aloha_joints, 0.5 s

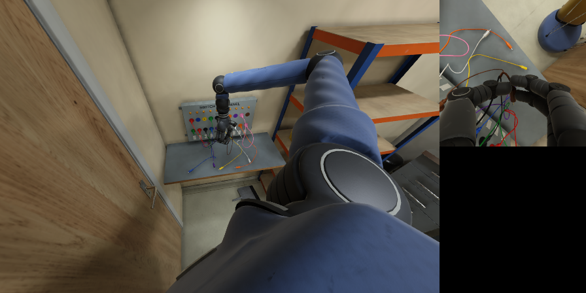R joints 98 73 -114 106 -80 2 21, 586 -576 236, -13 2 -99, -19 98 4, 0, tips 0 -13 158, 15 4 159, -15 15 160. Torso joints 919. Base. Head -44 46. Camera 113 -66 914, 49 -48 -73, -70 -72 0
[1.709, 1.281, -1.984, 1.858, -1.390, 0.039, 0.372, 0.00, 0.000, -0.013, 0.158, 0.015, 0.004, 0.159, -0.015, 0.015, 0.160, 0.919, 0.000, 0.000, 0.000, -0.772, 0.809]

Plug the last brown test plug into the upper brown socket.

[1.744, 1.509, -1.875, 1.794, -1.419, 0.041, 0.641, 0.00, 0.000, 0.005, 0.146, 0.015, -0.011, 0.149, -0.015, -0.003, 0.150, 0.919, 0.000, 0.000, 0.000, -0.772, 0.808]
